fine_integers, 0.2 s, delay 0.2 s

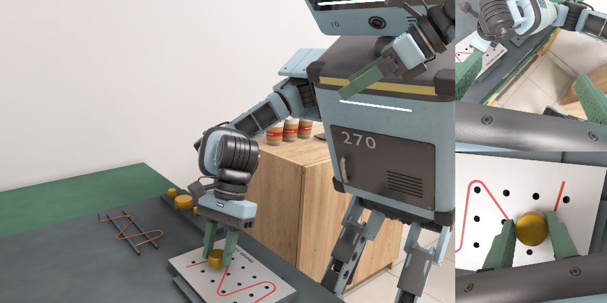R 579 -101 856, 32 5 -94, 15 -99 0, 37. L 369 42 1188, 23 -76 -61, -94 -34 7, 110. Camera 998 354 1278, -67 -68 -31, -71 70 0
57902,-10063,85602,-30607,-2358,-5143,3688,36916,4210,118817,19985,-13487,9229,11000

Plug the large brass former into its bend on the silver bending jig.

57911,-10057,84904,-30619,-2329,-5148,4888,36898,4194,118822,19980,-13491,9229,11000
